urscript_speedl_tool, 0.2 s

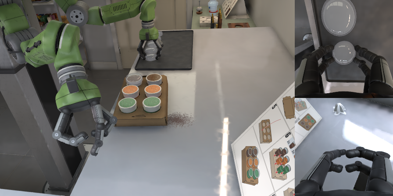R -148 364 359, 24 71 -66, -94 0 -34, 0, tips 0 0 147, 18 11 108, -18 11 108, -18 -11 108. L -32 527 1147, 0 100 0, 99 0 -16, 50, tips 19 34 146, 18 -33 146, -18 -32 146, -18 33 146. Base. Camera 545, -5 56 82, 100 9 0

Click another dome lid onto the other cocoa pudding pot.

speedl(in_tool([0.000, 0.000, 0.000, 0.00, 0.00, 0.00]), a=5) # right
rq_move(255) # right
set_thumb([0.000, 0.000, 0.000]) # right
set_index([0.000, 0.000, 0.000]) # right
set_middle([0.000, 0.000, 0.000]) # right
set_ring([0.000, 0.000, 0.000]) # right
speedl(in_tool([0.001, -0.002, 0.007, 0.00, 0.00, 0.00]), a=5) # left
rq_move(183) # left
set_thumb([0.000, -0.029, -0.004]) # left
set_index([0.000, 0.033, -0.005]) # left
set_middle([0.000, 0.037, -0.005]) # left
set_ring([0.000, -0.032, -0.005]) # left
set_base([0.000, 0.000, 0.00])
